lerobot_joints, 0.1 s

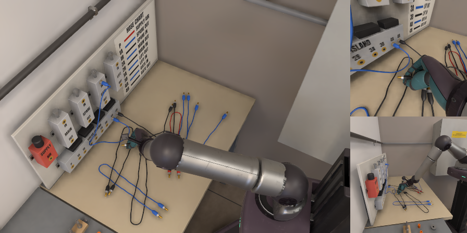R joints -8 72 -29 91 35 -16 64, 644 -205 15, 56 7 -83, 12 -99 0, 3, tips 15 33 125, 16 58 127, 6 44 72, -10 41 64, -22 40 58. Torso joints 791. Base. Camera 245 507 1280, 16 -57 -80, -96 -27 0
{"j1.pos": -7.9, "j2.pos": 72.2, "j3.pos": -28.8, "j4.pos": 90.9, "j5.pos": 35.4, "j6.pos": -16.5, "j7.pos": 64.2, "grip.pos": 3, "thumb_x.pos": 15.2, "thumb_y.pos": 33.4, "thumb_z.pos": 125.1, "index_x.pos": 16.1, "index_y.pos": 58.4, "index_z.pos": 126.8, "middle_x.pos": 6.1, "middle_y.pos": 43.8, "middle_z.pos": 71.9, "ring_x.pos": -9.8, "ring_y.pos": 40.6, "ring_z.pos": 63.7, "little_x.pos": -21.6, "little_y.pos": 39.9, "little_z.pos": 57.8, "t1.pos": 790.6, "forward.pos": 0.0, "left.pos": 0.0, "turn_left.pos": 0.0}

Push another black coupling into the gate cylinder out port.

{"j1.pos": -8.1, "j2.pos": 72.3, "j3.pos": -29.0, "j4.pos": 90.9, "j5.pos": 35.6, "j6.pos": -16.4, "j7.pos": 64.2, "grip.pos": 0, "thumb_x.pos": 14.4, "thumb_y.pos": 37.5, "thumb_z.pos": 124.1, "index_x.pos": 16.8, "index_y.pos": 53.0, "index_z.pos": 125.4, "middle_x.pos": 6.0, "middle_y.pos": 43.8, "middle_z.pos": 72.0, "ring_x.pos": -9.9, "ring_y.pos": 40.6, "ring_z.pos": 63.7, "little_x.pos": -21.4, "little_y.pos": 39.9, "little_z.pos": 57.9, "t1.pos": 790.5, "forward.pos": 0.0, "left.pos": 0.0, "turn_left.pos": 0.0}
